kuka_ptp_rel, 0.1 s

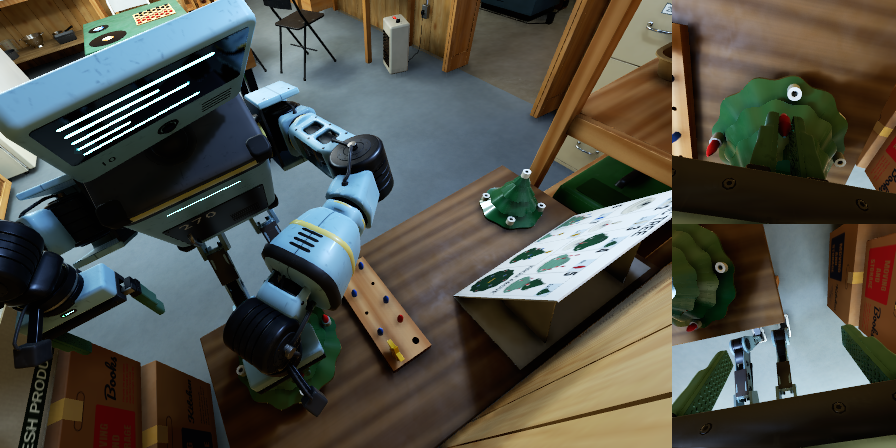R joints 155 48 -91 120 -58 99 -106, 383 -199 276, 0 0 -100, 0 -100 0, 110. L joints 134 8 -98 71 105 -89 59, 566 10 150, -1 0 -100, -6 -100 1, 12. Torso joints 352. Base. Camera 746 67 727, -58 22 -78, 51 85 -13

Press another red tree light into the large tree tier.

L: PTP_REL {A1 -0.87, A2 -0.86, A3 -0.23, A4 -1.26, A5 -0.41, A6 0.34, A7 -0.17}
L: GRIP(0.3)
